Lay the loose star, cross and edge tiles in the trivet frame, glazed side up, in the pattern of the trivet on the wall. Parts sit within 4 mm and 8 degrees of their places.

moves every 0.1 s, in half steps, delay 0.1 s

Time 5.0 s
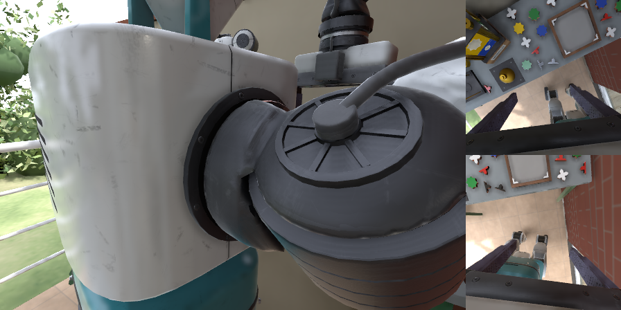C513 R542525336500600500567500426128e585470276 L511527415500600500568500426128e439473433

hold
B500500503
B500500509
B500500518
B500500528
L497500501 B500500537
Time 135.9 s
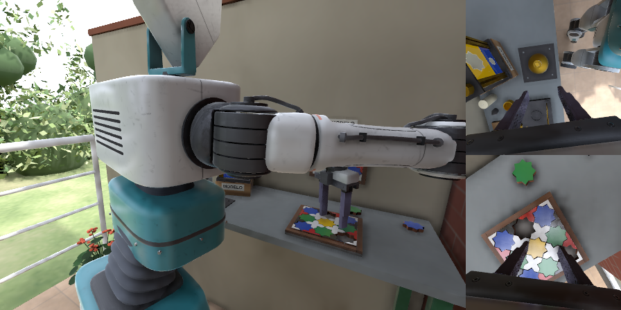C513 R588589414510599504538500407071e585515339 L465553461500600500452500412070e397505486

R585498578510484485500
R585498578510484483500
R585498578509484482500
R581500576510484485500
R566506562509486486500
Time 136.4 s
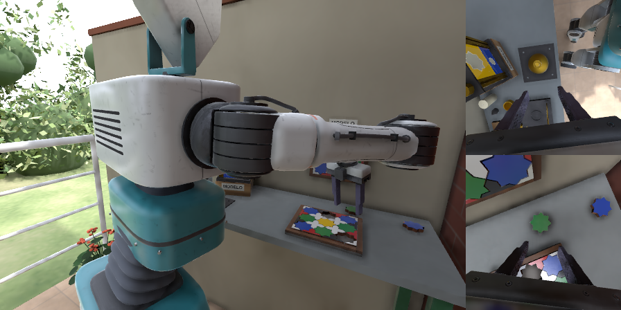C513 R611589435522597513552500414071e580517355 L465553461500600500452500412070e397505486

R549510546508488488500
R528508525
hold
R500500500501500498500
hold
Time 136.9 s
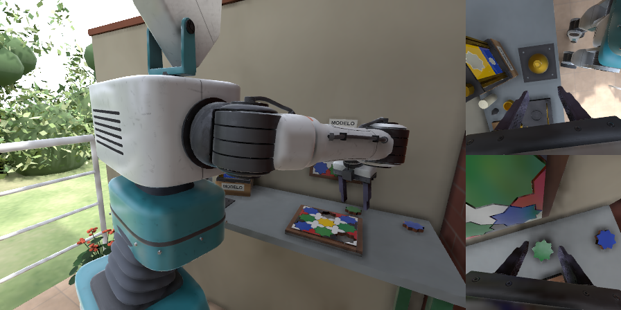C513 R620590444527594519558500418071e578518360 L465553461500600500452500412070e397505486

R500504500
R500518500
R498532499
R498526499
hold
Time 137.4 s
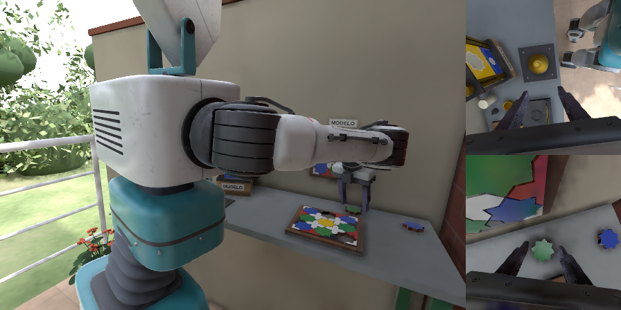C513 R620595443527594519558500418071e578521360 L465553461500600500452500412070e397505486

hold
R500500500500500500460
R502500501500500500460
R500500500500500500460
R499500502500500500460
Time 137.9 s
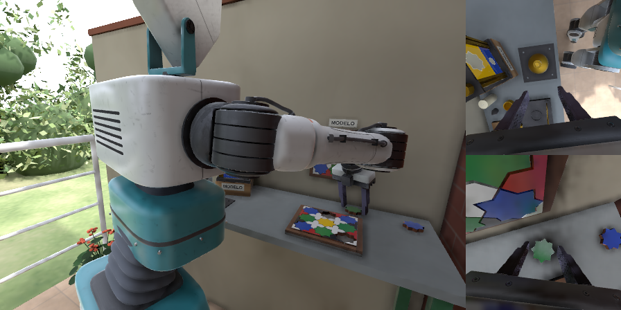C513 R620595443527594519558500418057e578521360 L465553461500600500452500412070e397505486

R500500500500500500490
R500500500500500500490
R500496500500500500490
R500476500
R496456498500502500500
R477460487500510500500
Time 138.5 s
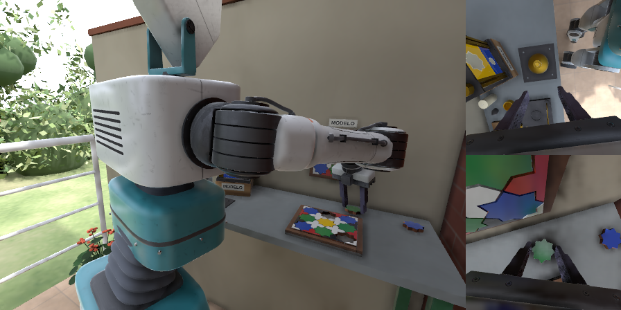C513 R620592443527594519557500418057e578518359 L465553461500600500452500412070e397505486

R455476474500516500500
R436486463500522500500
R420490455499526502500
R412494451499526502500
R414500452499526502500
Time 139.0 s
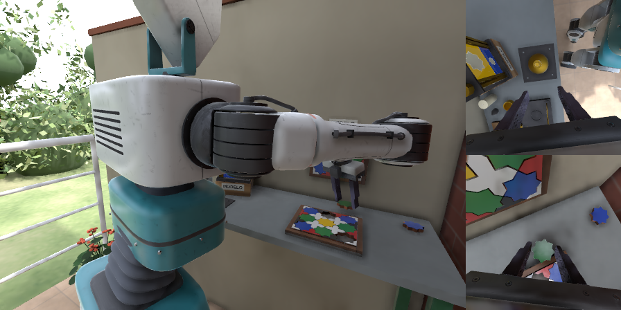C513 R604586435531594514541500409057e582515349 L465553461500600500452500412070e397505486

R430508460499524502500
R449514471499518502500
R474512485499510502500
R491504496
hold
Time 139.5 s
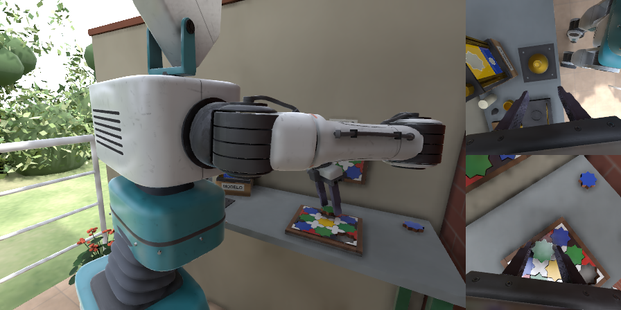C513 R590588427532594509527501404057e583515347 L465553461500600500452500412070e397505486

hold
R501506503
R501514503
R500518500
R500516500500500500510
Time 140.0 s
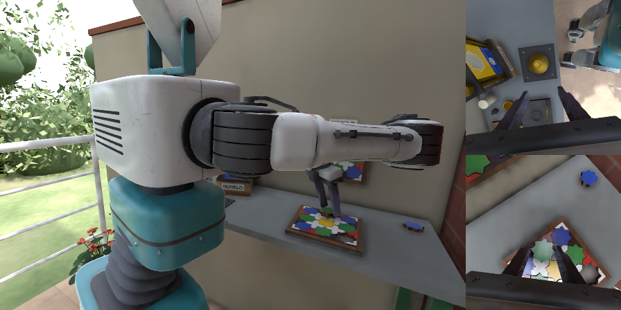C513 R590590427532594509526500404057e583517348 L465553461500600500452500412070e397505486

R498510499498500499509
R500504500
R500500500500500500500
hold
hold
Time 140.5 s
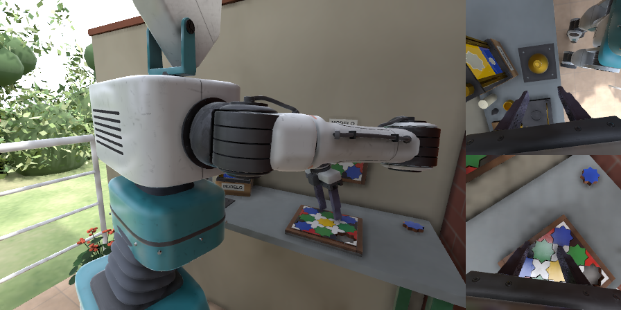C513 R590591427532594509526500404066e583517348 L465553461500600500452500412070e397505486

R500490500
R503482499500500500505
R524484496501498498500
R551494491501496498500
R578498486501494498500
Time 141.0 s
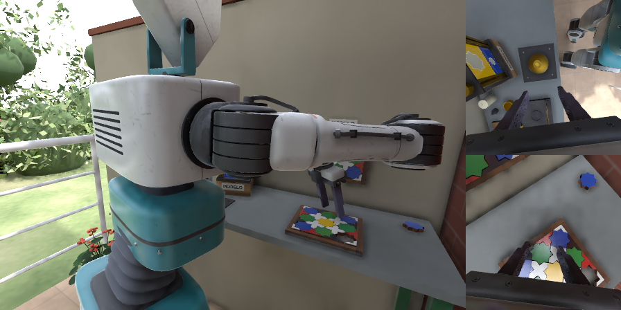C513 R595589426533594510528500404071e583516346 L465553461500600500452500412070e397505486

R591498486501494498500
R598498485502494496500
R598498485502494496500
R599500483502494496500
R599500483502494496500
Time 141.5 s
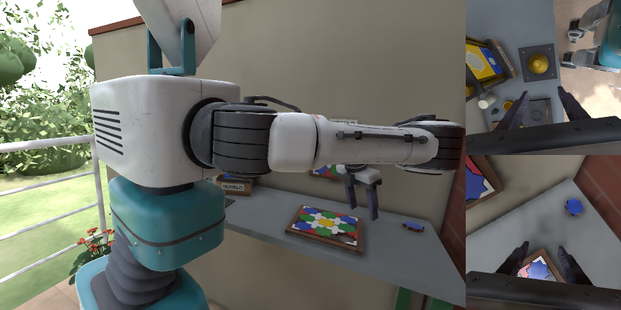C513 R621588422534593512534500406071e584516340 L465553461500600500452500412070e397505486

R598500485501494494500
R596498484501494494500
R596498484502494496500
R594500485502494496500
R576506490502494496500
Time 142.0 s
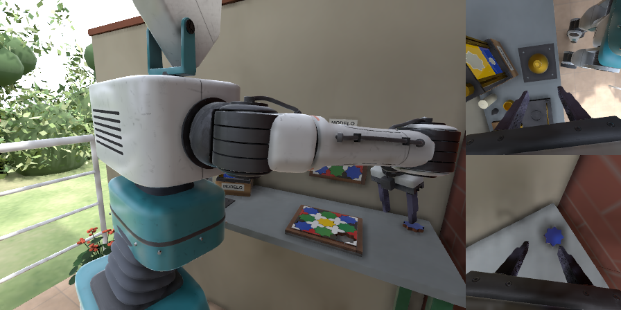C513 R648588417536592515539500408071e584518344 L465553461500600500452500412070e397505486

R554512493502496496500
R529510496
R511502501
hold
hold
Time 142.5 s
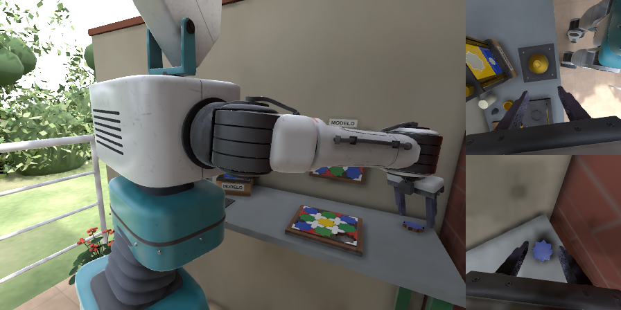C513 R656590416537591517541500409071e582519348 L465553461500600500452500412070e397505486

R498518499
R498534499
R497528501
hold
R500500500
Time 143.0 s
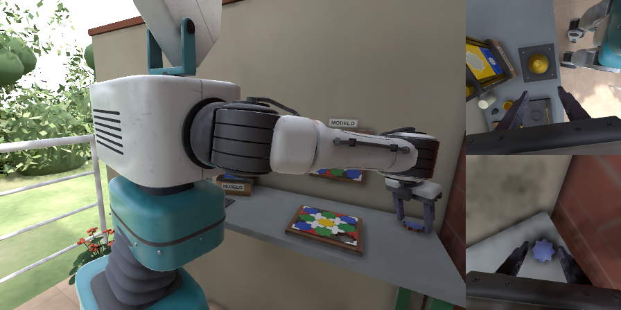C513 R655595416537591517540500409071e582522348 L465553461500600500452500412070e397505486

R500500500500500500460
R500500500500500500460
R500500500500500500460
hold
R500500500500500500460
R500500500500500500490
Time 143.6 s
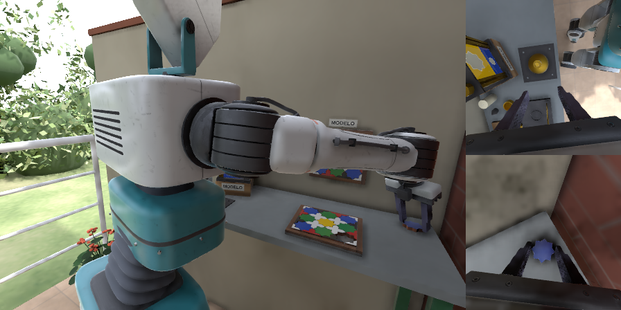C513 R655595416537591517540500409057e582522348 L465553461500600500452500412070e397505486

R500496500500500500490
R500476500500500500490
R496456500
R475460492
R449476482500504500500
R423486472500506500500
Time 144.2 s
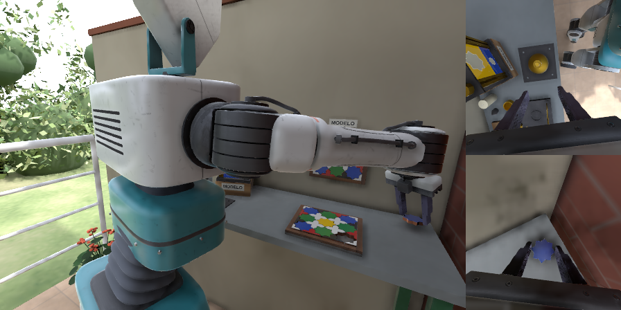C513 R651587415538591516540500408057e584517340 L465553462500600500452500412070e397505486

R405490466499506502500
R399494465499506502500e505484434
R397500466499506502500e502486445
R397502466499506502500
R399504465499506502500
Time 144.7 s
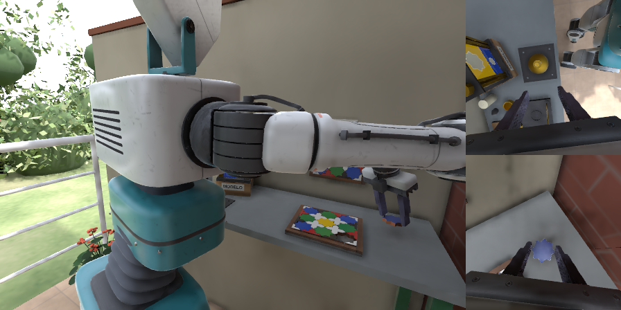C513 R626585406539591515535500406057e586514322 L465553461500600500452500412070e397505486

R399502465499506502500
R399502465498506504500
R398502467498508504500
R400504468499508502500
R418508472
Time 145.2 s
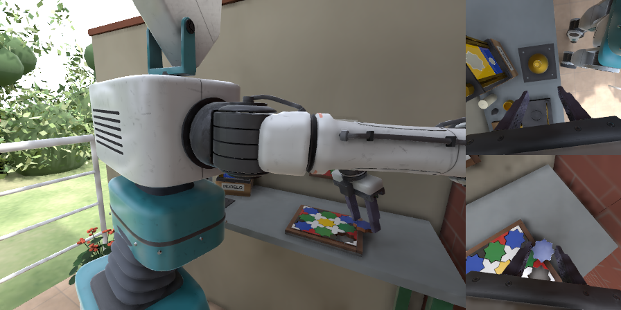C513 R598586397540591512529500404057e585514316 L465553461500600500452500412070e397505486

R443514480499504502500
R469512490
hold
hold
hold
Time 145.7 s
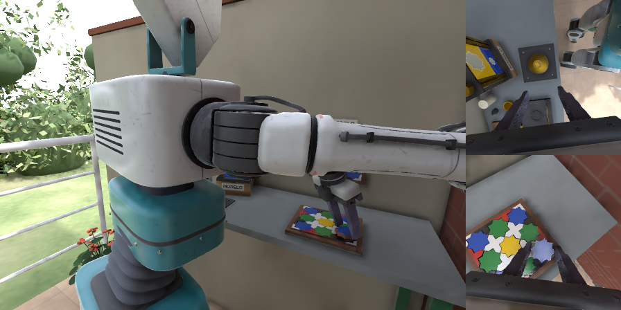C513 R588588394539591511526500404057e585515316 L465553461500600500452500412070e397505486

R500506500
R500514500
R502518501
R502516501500500500510
R500510500500500500509
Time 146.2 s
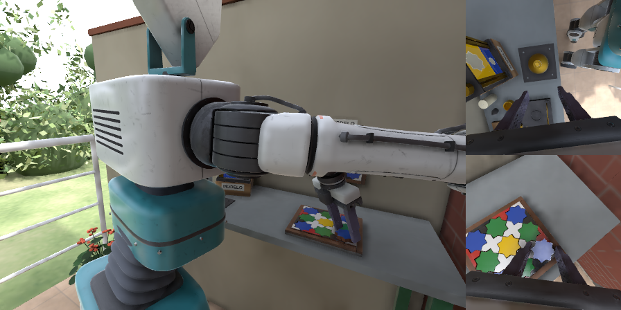C513 R588591394539591511526500404057e585517316 L465553461500600500452500412070e397505486

hold
hold
hold
hold
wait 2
R500478500e501486498
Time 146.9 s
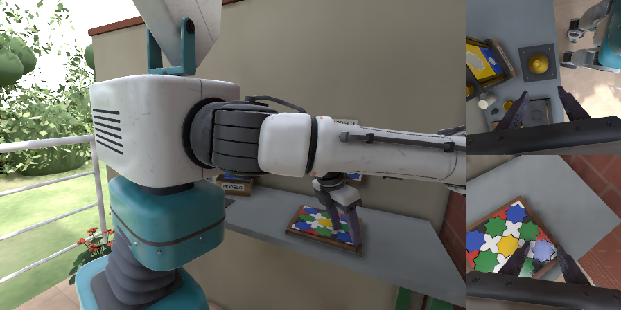C513 R588591394539591511526500404066e585517316 L465553461500600500452500412070e397505486

R495456502499500502540e502472501
R470442517496500513540e504470524
R444436533491500529540
R434434541490500535540
R429434542492500536539
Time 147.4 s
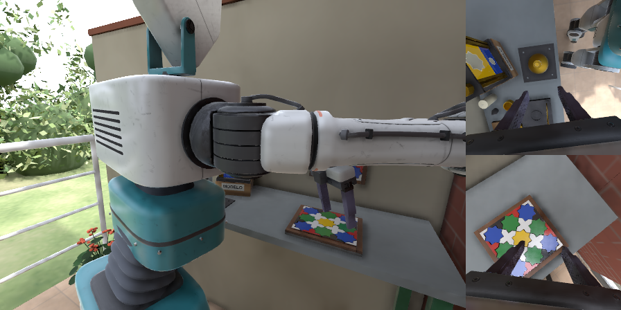C513 R578576399523597506526500404106e586509324 L465553462500600500452500412070e397505486

R429434542492500536500
R434436537491500533500
R458460522494500522500
R485488508
R500500500499500502500
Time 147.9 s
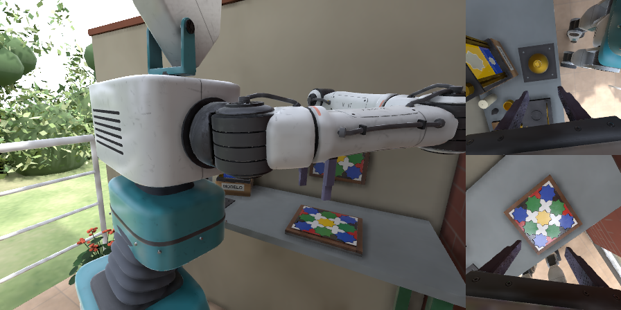C513 R565563407500600500526500404118e585505335 L465553462500600500452500412070e397505486

hold
hold
hold
hold
hold
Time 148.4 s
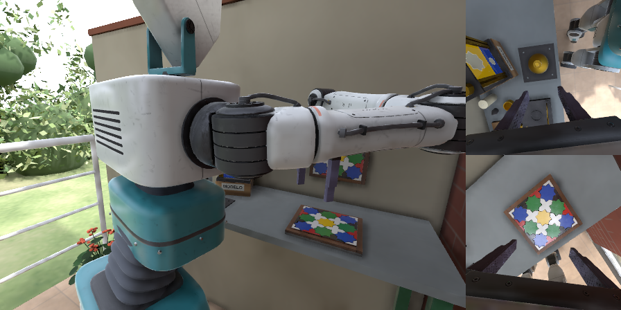C513 R565563407500600500526500404128e585505335 L465553461500600500452500412070e397505486

hold
hold
hold
hold
hold
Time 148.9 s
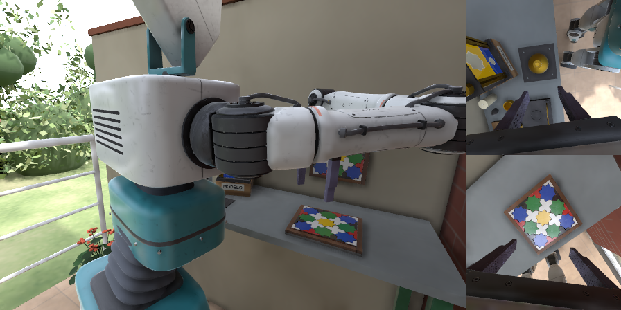C513 R565564407500600500526500404128e585505335 L465553461500600500452500412070e397505486

done
